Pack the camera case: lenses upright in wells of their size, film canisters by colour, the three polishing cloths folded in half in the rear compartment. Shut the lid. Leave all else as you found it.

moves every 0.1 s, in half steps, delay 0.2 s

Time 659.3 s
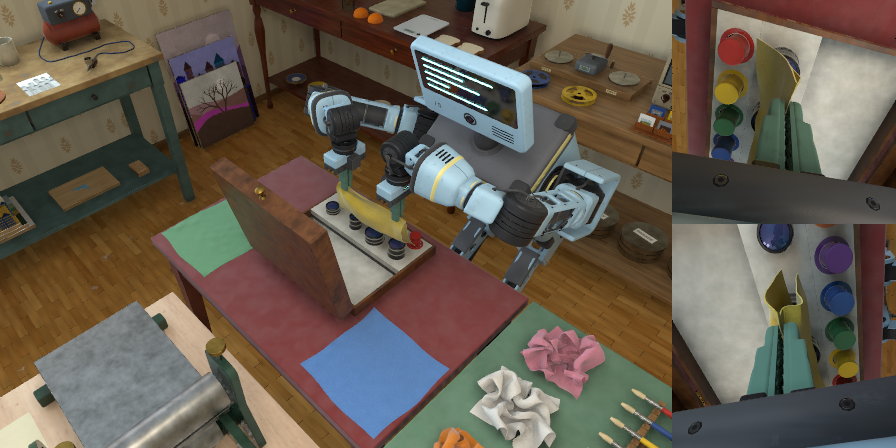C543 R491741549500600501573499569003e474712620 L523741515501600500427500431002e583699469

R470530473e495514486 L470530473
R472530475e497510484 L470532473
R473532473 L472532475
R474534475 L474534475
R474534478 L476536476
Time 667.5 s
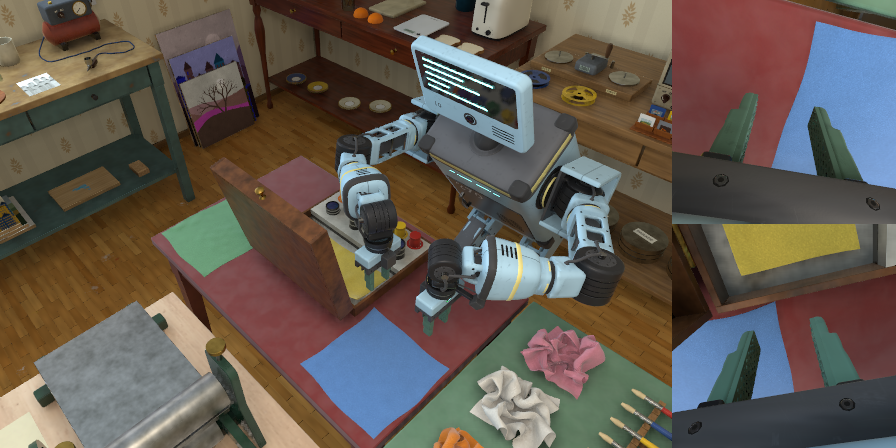C543 R511761478500600500573500569044e497716555 L542762443500600500427500432044e618715441

R513524475e524512479 L508522474
R505512487e512510489 L505512487
R502504496e503502497
L500502500
hold
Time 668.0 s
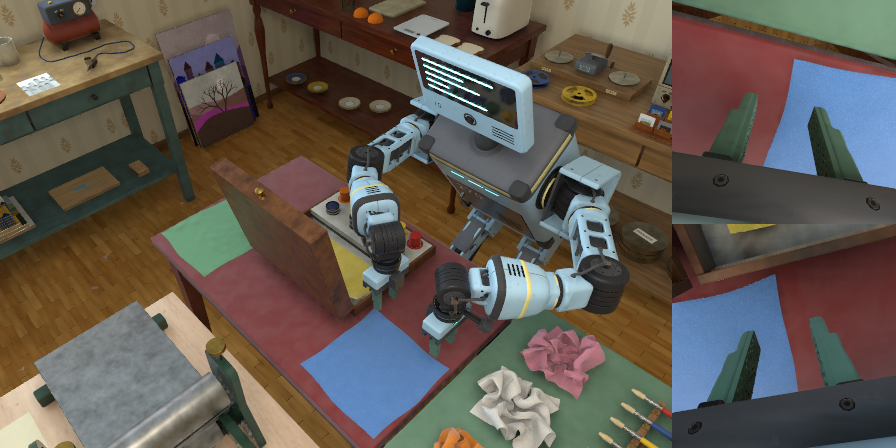C543 R515768470500600500573500568044e504719547 L545769436500600500427500432044e622720439

L500502500
R500512500 L500512500
R499528499 L500526500
R497544500 L499540499
R497550500500502500500 L500548500e503518497
R500542500 L499540501e501512499
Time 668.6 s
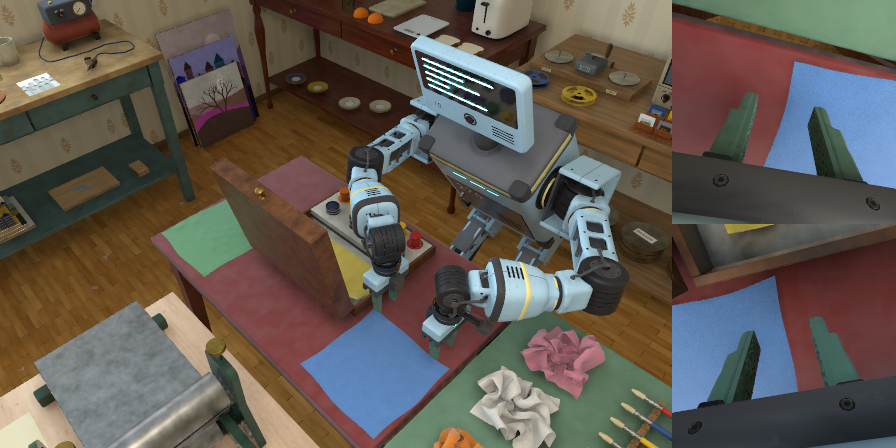C543 R515771470500600500573500569044e504721547 L545772436500600500427500432044e622721439

R500528500 L500528500e501510499
R500514500 L500514500e500504500
L500506500500502500500
hold
hold
